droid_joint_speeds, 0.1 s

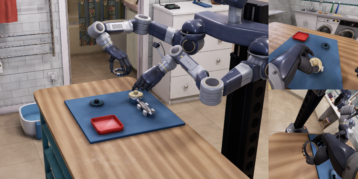R joints 64 101 -90 64 132 -115 -117, 413 -381 98, 0 0 -100, -59 80 0, 69, tips 15 7 125, 21 91 125, 4 90 126, -12 86 122, -27 86 110. L joints -5 82 -80 98 31 -91 131, 456 -178 91, 23 -60 -76, -94 -35 0, 27, tips 15 -18 125, 15 -76 126, 6 -43 74, -10 -40 66, -22 -39 60. Torso joints 465. Base. Camera 1536 1210 817, -56 -73 -39, -80 61 1

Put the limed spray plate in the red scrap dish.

[0.00, 0.00, 0.00, 0.00, 0.00, 0.00, 0.00, 0.44, 0.000, 0.000, 0.000, 0.000, 0.000, 0.000, 0.000, 0.000, 0.000, 0.000, 0.000, 0.000, 0.000, 0.000, 0.000, -0.02, -0.15, -0.11, -0.06, -0.17, 0.10, 0.06, 0.91, -0.002, -0.020, 0.001, 0.000, 0.027, 0.001, 0.000, 0.000, 0.000, 0.000, 0.000, 0.000, 0.000, 0.000, 0.000, 0.000, 0.000, 0.000, 0.00]
